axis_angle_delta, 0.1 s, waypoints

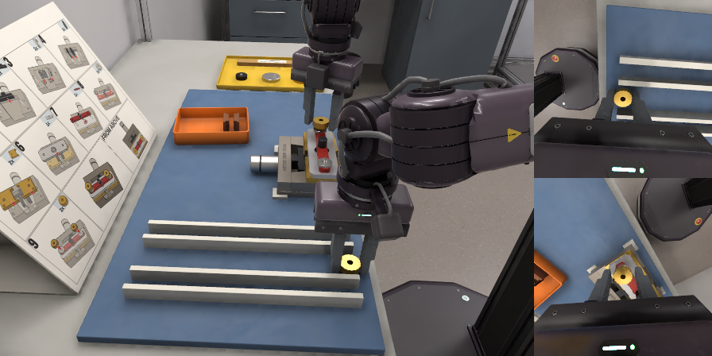R 420 -43 91, 0 0 -100, -88 47 0, 38. L 390 245 28, 0 0 -100, 100 0 0, 27. Base. Camera 490 641 450, 3 -81 -59, -100 -5 2

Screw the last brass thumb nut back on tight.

right position: 0.0 0.0 0.1; rotation: -0.01 0.01 1.00 7.0; gripper: 0.0
left position: 0.0 0.1 0.0; rotation: 0.29 0.95 0.13 0.2; gripper: 0.0
base: 0.0 0.0 0.0
